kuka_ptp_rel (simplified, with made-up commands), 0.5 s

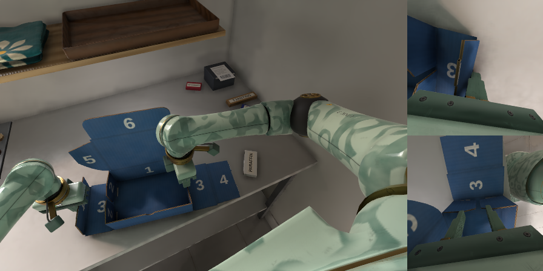R joints 62 32 -81 108 90 -107 26, 408 -112 83, 4 0 -100, -99 15 -4, 47. L joints 44 29 -54 84 81 -106 60, 481 196 21, 0 -4 -100, 25 97 -4, 0. Torso joints 332. Base. Camera 134 -34 622, 55 -29 -78, -47 -88 0

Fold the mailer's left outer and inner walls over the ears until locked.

R: PTP_REL {A1 -0.01, A2 -0.07, A3 0.01, A4 -0.15, A5 -0.02, A6 0.04, A7 -0.09}
R: GRIP(49.3)
L: PTP_REL {A1 -1.15, A2 3.61, A3 6.37, A4 5.43, A5 13.78, A6 3.73, A7 -3.76}
L: GRIP(5.0)
